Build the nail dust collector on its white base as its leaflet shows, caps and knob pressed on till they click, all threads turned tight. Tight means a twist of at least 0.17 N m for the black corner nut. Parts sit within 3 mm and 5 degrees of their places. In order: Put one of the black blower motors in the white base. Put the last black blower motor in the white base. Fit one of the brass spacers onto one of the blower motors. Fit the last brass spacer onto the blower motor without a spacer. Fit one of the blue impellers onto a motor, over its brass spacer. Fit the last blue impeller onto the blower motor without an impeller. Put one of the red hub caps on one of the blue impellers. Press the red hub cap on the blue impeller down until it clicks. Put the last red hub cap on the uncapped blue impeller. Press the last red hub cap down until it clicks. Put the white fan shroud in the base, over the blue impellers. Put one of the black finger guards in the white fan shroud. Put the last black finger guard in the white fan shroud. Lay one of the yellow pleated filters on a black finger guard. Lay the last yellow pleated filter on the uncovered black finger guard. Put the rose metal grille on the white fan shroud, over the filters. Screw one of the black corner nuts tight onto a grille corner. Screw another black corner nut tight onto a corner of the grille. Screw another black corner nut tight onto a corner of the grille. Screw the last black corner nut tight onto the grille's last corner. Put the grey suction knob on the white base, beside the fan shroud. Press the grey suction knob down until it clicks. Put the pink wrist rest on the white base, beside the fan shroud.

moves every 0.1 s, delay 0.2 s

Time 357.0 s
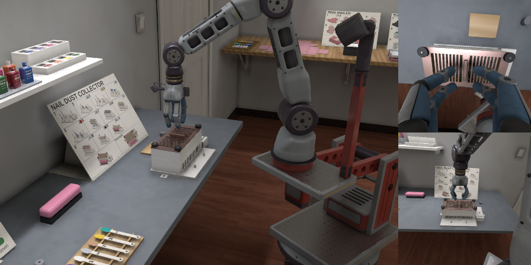C524 R474643614500600499522501598033t518476646i518524646m482524646r482476646e558538617

R485510566500483500500
R485513566501484500500
R486518564501484501500
R487527559501485500500
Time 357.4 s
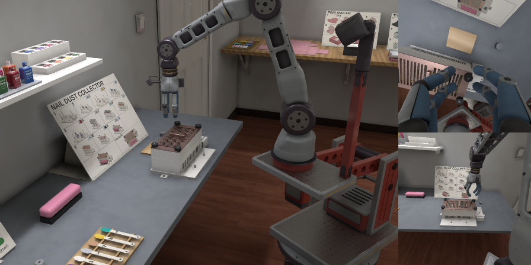C524 R468644640500600499499501600033t518476646i518524646m482524646r482476646e552540625

R489536552500487500500
R491545537501491500500
R496547521501494501500
R498540508
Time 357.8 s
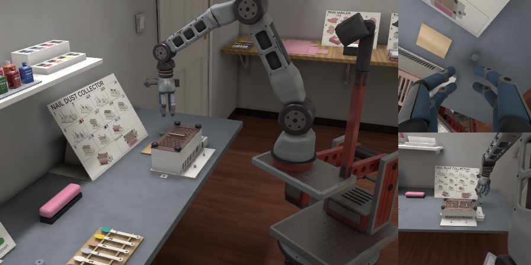C524 R463654664501600499478501598033t518476646i518524646m482524646r482476646e540547636

R500528502
R500515500
hold
hold
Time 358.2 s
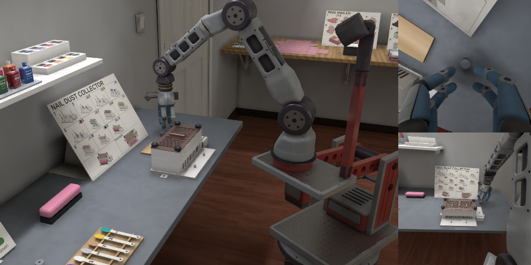C524 R462670670500600500473500596033t518476646i518524646m482524646r482476646e532552641

hold
R499505500
R498510501
R499515501
R499515501
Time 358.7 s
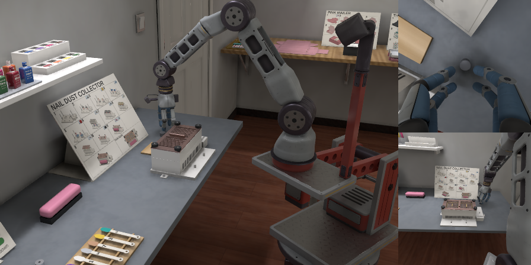C524 R462672670500600500473500596033t518476646i518524646m482524646r482476646e532553641

R500514500
R500511500
R500507500
hold
